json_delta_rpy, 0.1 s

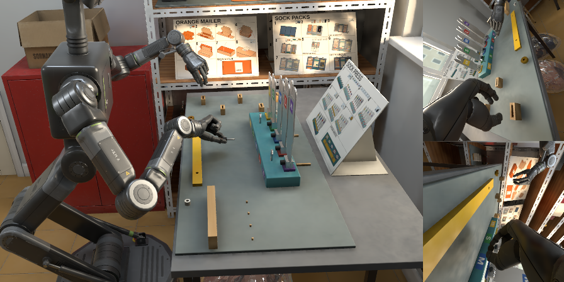R 474 -23 68, 84 1 -55, 3 100 8, 3, tips 15 33 124, 16 59 125, 7 44 65, -9 41 57, -21 38 54. L 428 436 115, 31 7 -95, -45 89 -8, 27, tips 15 -26 125, 24 -68 125, 6 -68 126, -10 -40 66, -21 -39 60. Base. Camera 331 -1367 807, 7 87 -48, 99 -10 -4

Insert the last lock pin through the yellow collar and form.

{"right": {"position": {"x": 14.0, "y": 22.8, "z": 1.3}, "rotation": {"roll": -0.7, "pitch": -0.2, "yaw": 0.0}, "grip": 0.00}}
